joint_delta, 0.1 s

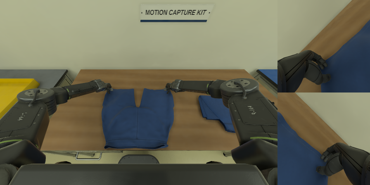R joints 80 34 -123 68 -130 27 -108, 636 -248 816, 0 0 -100, 100 0 0, 22, tips 14 21 105, 18 56 105, 4 56 105, -10 57 102, -23 59 91. L joints 70 38 -105 67 47 -33 61, 637 253 814, 0 0 -100, -100 0 0, 22, tips 13 -21 104, 19 -55 106, 5 -56 105, -9 -34 55, -18 -33 50. Torso joints 777. Base. Head 0 52. Camera 129 0 1440, 62 0 -79, 0 -100 0

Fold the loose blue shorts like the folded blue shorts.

R499501496489511489487501t498500499i500500500m499501501l500500500 L499503498488516512482499t499499500i500499500m500499500r500500500l500500500 B500500500 E500500
